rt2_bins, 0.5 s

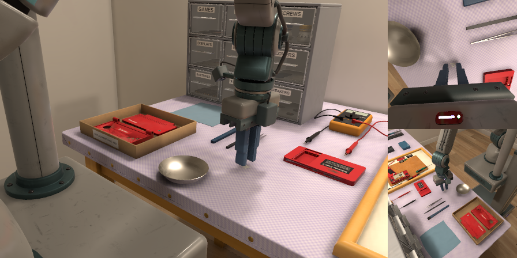R 68 470 774, 0 0 -100, 13 99 0, 18. Camera 327 -10 1046, -58 72 -38, 77 64 3

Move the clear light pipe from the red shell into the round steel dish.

0 128 128 124 127 128 128 213
